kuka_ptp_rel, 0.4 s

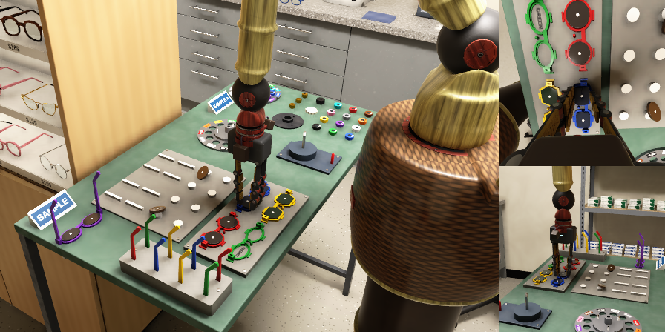R joints 5 38 19 120 2 3 -72, 445 -37 25, -1 0 -100, 91 -42 -1, 33. Torso joints 414. Base. Camera 378 920 754, 6 -83 -55, -100 -9 3

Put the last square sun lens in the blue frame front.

PTP_REL {A1 -0.06, A2 -0.09, A3 0.14, A4 0.13, A5 -0.43, A6 -0.49, A7 0.44}
GRIP(47.8)
